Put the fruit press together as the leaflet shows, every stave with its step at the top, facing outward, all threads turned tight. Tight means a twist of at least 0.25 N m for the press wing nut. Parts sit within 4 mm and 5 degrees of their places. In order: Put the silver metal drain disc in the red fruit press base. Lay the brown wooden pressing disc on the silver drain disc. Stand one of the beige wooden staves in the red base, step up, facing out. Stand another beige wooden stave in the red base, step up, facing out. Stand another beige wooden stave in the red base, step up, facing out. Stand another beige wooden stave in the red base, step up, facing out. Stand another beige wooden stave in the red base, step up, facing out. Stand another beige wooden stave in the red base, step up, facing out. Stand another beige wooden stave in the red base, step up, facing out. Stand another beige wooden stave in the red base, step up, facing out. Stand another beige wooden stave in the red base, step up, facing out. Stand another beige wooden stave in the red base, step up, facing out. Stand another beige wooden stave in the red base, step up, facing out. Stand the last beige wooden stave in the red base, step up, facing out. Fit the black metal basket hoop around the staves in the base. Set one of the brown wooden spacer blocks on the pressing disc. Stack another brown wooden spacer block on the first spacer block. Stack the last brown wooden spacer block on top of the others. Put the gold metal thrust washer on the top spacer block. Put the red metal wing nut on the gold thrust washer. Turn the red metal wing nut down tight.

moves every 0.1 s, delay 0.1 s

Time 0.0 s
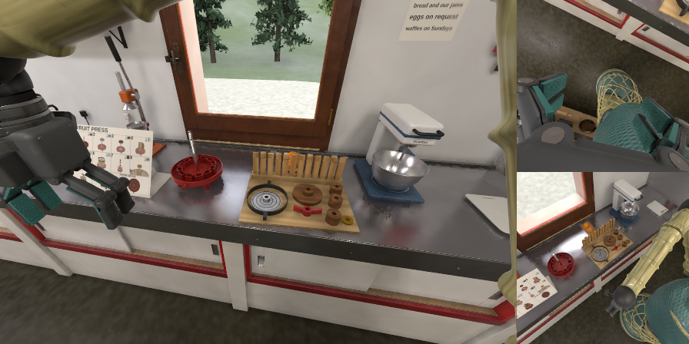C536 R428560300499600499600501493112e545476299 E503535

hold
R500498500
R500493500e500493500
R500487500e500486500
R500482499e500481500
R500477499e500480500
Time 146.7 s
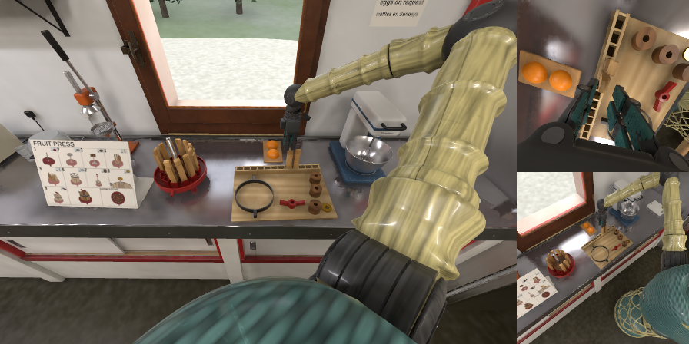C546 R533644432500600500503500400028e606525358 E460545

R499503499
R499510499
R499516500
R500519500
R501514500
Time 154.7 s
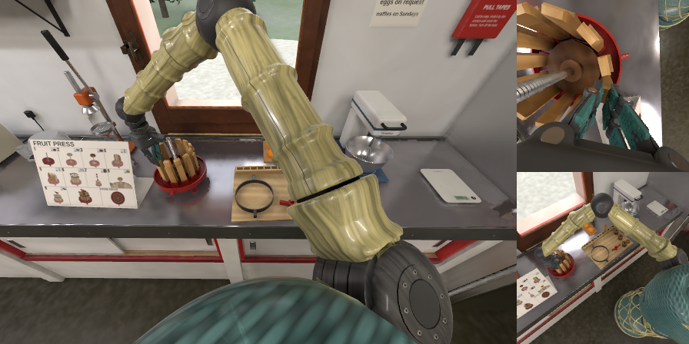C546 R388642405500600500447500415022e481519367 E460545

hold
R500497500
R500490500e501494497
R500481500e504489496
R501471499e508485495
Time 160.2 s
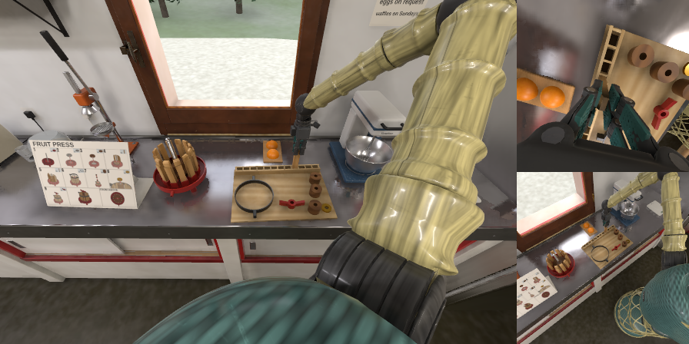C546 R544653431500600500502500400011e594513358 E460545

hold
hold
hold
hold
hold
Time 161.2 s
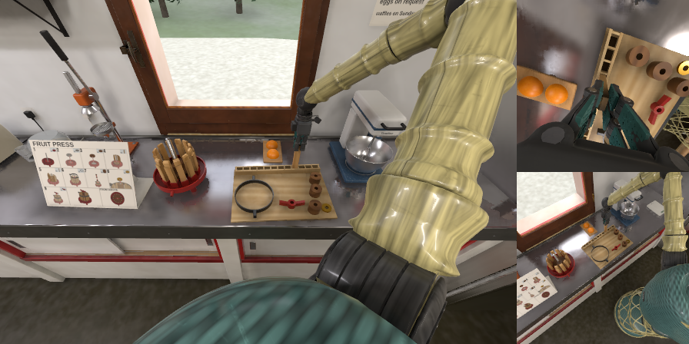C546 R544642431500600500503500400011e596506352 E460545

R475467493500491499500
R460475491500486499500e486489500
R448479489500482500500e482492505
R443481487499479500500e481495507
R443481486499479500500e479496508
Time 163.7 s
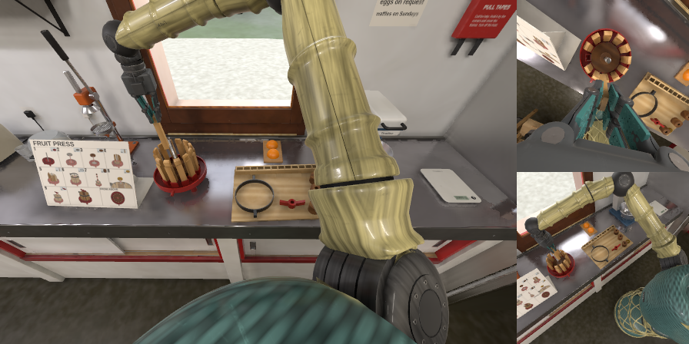C546 R397592409501600499595500532011e503506368 E460545

R465516505501488501500
R479524503501493501500
R491533502501496501500
R497540501e492516506
R500544501500500500500e493516506
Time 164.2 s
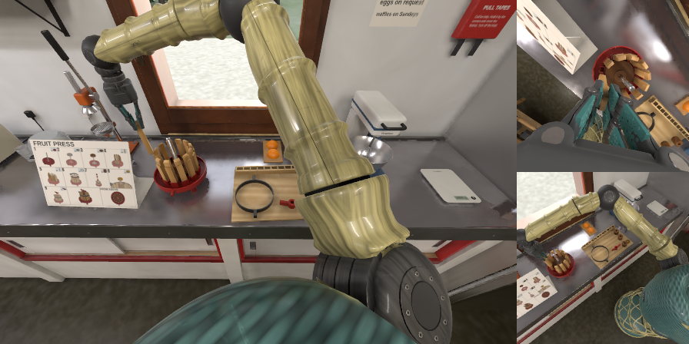C546 R383605411500600500588500548011e491517371 E460545

R500544500e494517507
R500542500e494517507
R501540500e494517506
R501529500
R500517499
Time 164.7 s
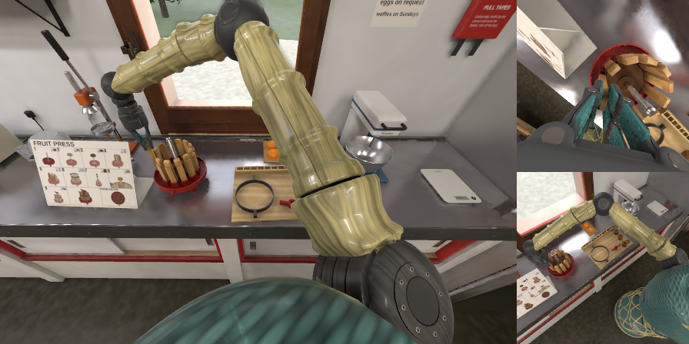C546 R383628411500600500588500547011e487527374 E460545

R500508499
R500505499
hold
hold
hold
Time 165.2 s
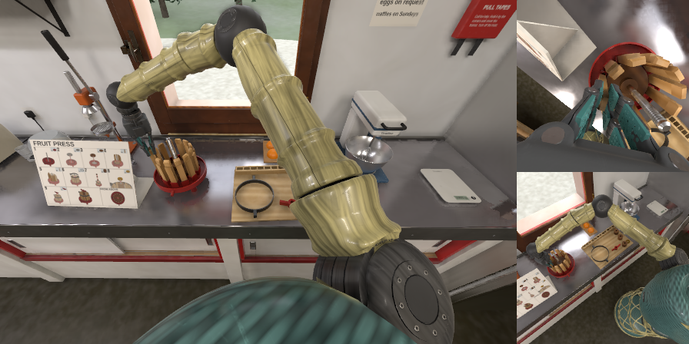C546 R383632411500600500588500547011e487528374 E460545

R501500499
hold
hold
R501502501
R502505502
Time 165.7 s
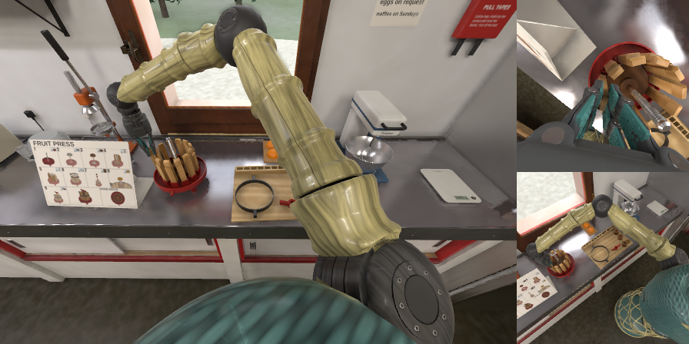C546 R383633411500600500588500547011e487528375 E460545

R501508501
R500509500
R500511500
R501515499
R500515499
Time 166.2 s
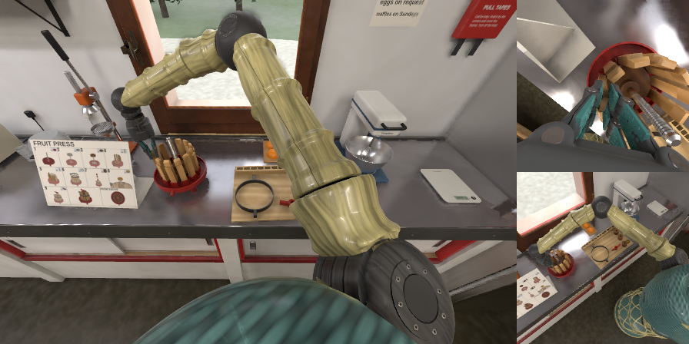C546 R383638412499600501588500547011e487531376 E460545

R500513499
hold
R501501499
hold
hold
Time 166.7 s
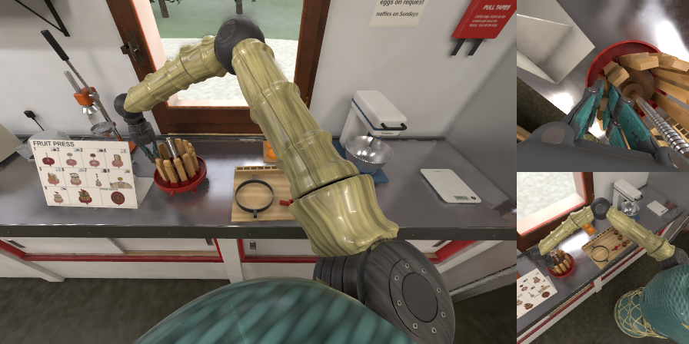C546 R383642412499600501588500547011e486533377 E460545

R500501500499500499513
hold
hold
R500499499
R500497499e498496498
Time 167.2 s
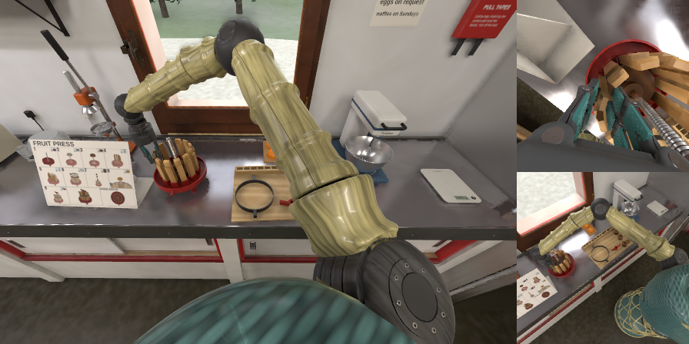C546 R383642412500600500588500547025e486533376 E460545

R500490500
R500482499
R503475495
R508471488500501500540
R518475473500503500540e520469493
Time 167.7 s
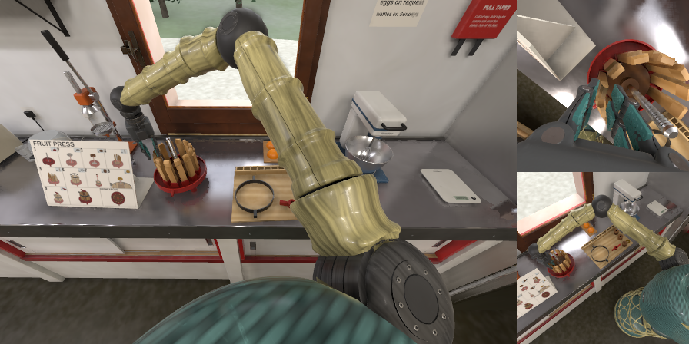C546 R385632409500600500588500547027e490526375 E460545

R528483459500505500540e526464491
R533488453500506500540e529465491
R534490453500506500540e528468490
R536495458499506499533e528472491
R539499463499505499500e528477492
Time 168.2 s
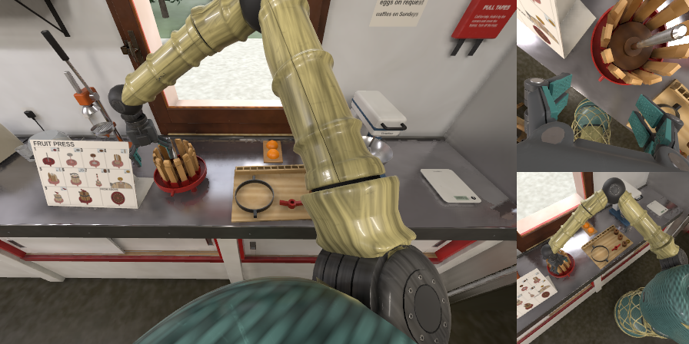C546 R402626385499600501593500537112e505508369 E460545

R543504470499505499500e529481494
R546510475499506500500e530485496
R549516481499506500500e530489498
R552520486499506499500e531493500
R553522490499506499500e530495500
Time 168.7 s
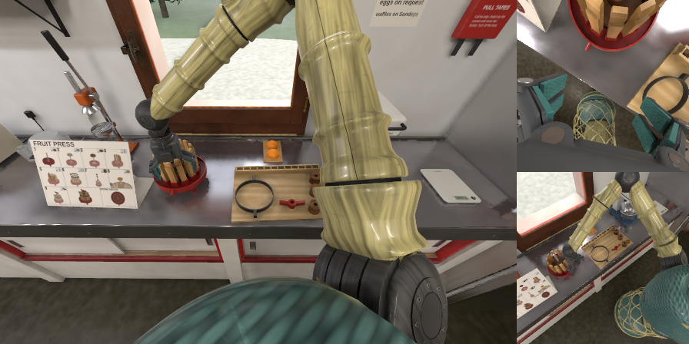C546 R428632372499600501596500527112e522499367 E460545

R554523491499506499500
R554523490500506499500
R554523490500506499500e526496498
R554524491500506500500e524497498
R553523491500506500500e523497498
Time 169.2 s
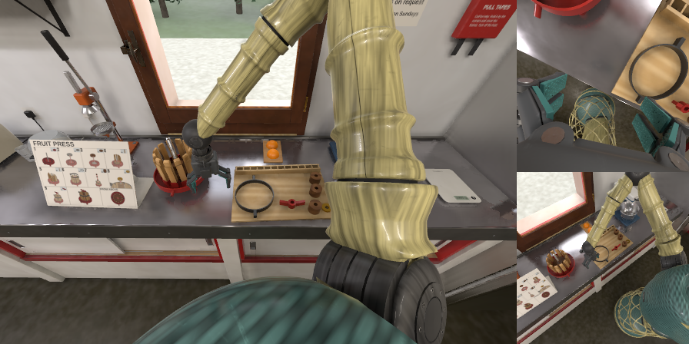C546 R458646367499600500599501516112e537497366 E460545

R553523490500506499500e520498498
R553523491500506499500e518499497
R552523491500506499500e516500498
R548521492500505499500e513501499
R535520494500504499500
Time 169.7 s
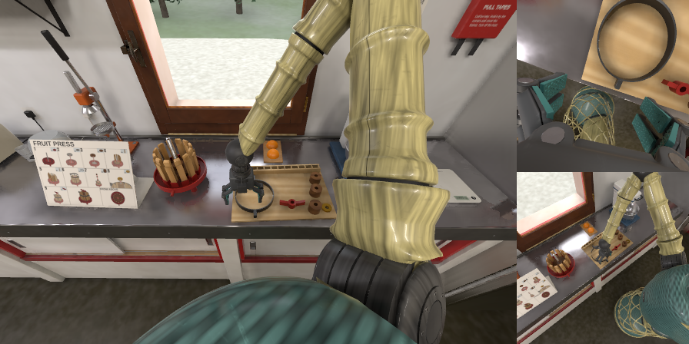C546 R486659362499600500600501505112e548497365 E460545

R521518496
R509515498500501499500
R502513499
R500508500
R500504500
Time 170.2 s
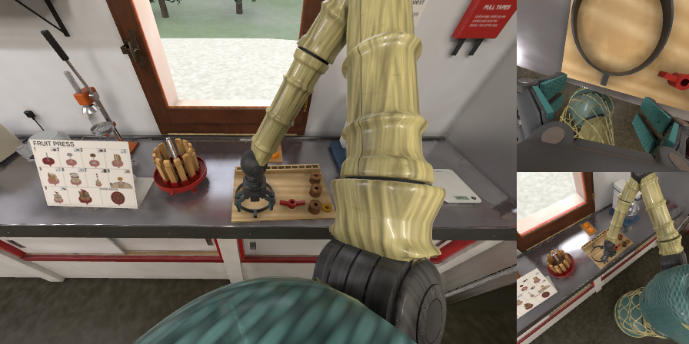C546 R492667361500600500600500502112e546501368 E460545

R500502500
hold
hold
hold
R499506499500500500460
R499514499500500500460
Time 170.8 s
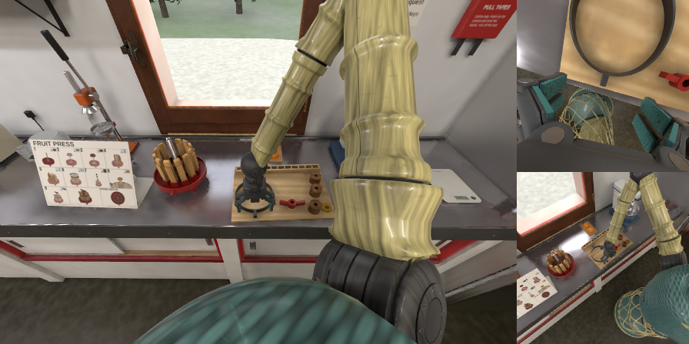C546 R492667361500600500600500502112e546502369 E460545

R499519500500500500460
R499521500500500500460
R500521500500500500462
R500519499
R500517499
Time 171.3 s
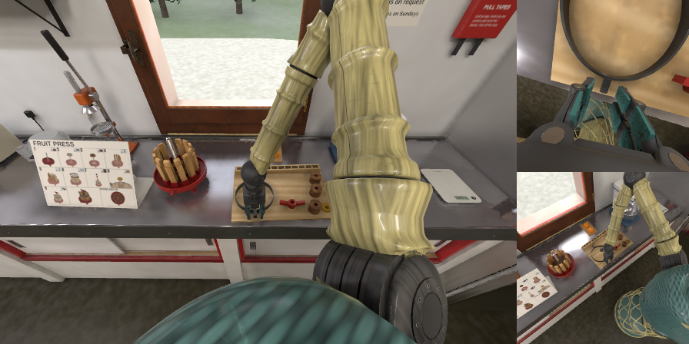C546 R492678361500600500600500502032e541513376 E460545

R500514500
R500508500
hold
hold
hold
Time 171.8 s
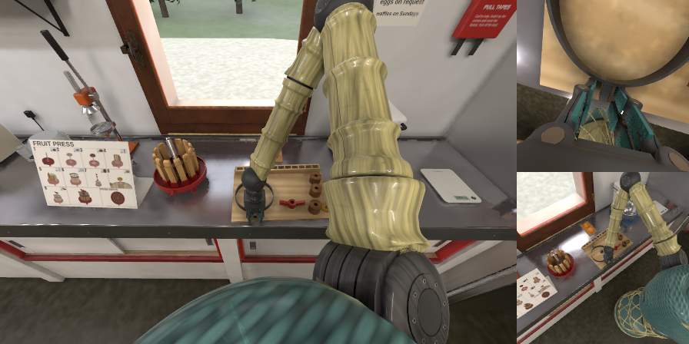C546 R492684361500600500600500502032e541517379 E460545

R499500500500500500468
hold
hold
hold
R500499499
